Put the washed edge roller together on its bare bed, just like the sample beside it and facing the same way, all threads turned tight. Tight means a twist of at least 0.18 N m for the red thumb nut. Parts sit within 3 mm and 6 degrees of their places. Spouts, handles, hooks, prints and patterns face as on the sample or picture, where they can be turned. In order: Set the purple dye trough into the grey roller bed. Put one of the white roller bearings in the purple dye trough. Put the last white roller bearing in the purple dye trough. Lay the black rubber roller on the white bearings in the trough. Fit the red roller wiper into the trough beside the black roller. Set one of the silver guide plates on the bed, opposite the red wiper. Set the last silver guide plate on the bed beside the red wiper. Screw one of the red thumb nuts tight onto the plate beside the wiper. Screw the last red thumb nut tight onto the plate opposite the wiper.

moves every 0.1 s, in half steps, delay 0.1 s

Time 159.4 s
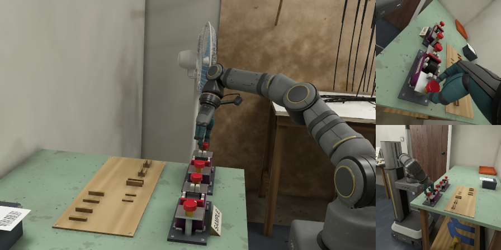C517 R521594527500600500452500412013t512521605i513558606m505537562e581550492

R500498500500608500500t502515496i502485495
R501498498500628500500e591394438
R501498498500640500500t503515496i502486496m500500497
R501500498500646500500
R501500498500648500500m500500497
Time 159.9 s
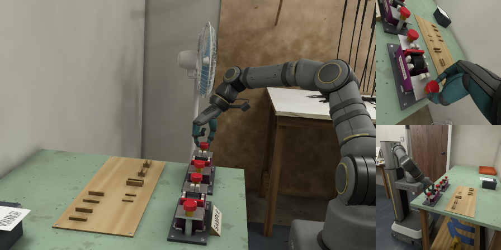C517 R521594527501600500406501465012t511522604i514555605m505537559e597532484

R501500498502646501500t504516495
R499500497502636501500m500500498
R499498497502624504500
R498498496502614504500t505515496m500500498
R497498498502610504500
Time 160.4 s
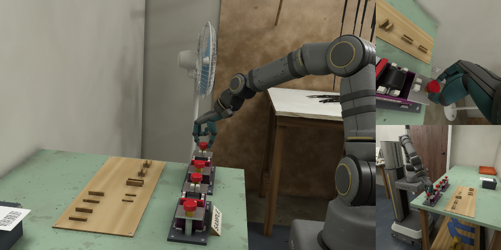C517 R522594527502600499418502558011t511523604i513556605m505537555e592517462

R495498497502608501500
R496496499503616499500m500501499
R494496501503628499500
R494496501506640499500e423532510
R494496501506646499500
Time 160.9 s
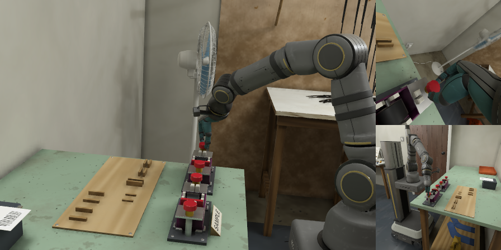C517 R522594527499600497492503600012t511523604i513556605m505538553e579517453

R494496501505648496500
R494498501504648498500t506515496m500500499
R494498501502646497500
R494498501502646497500
R496498499501634498500t508516496i502488497
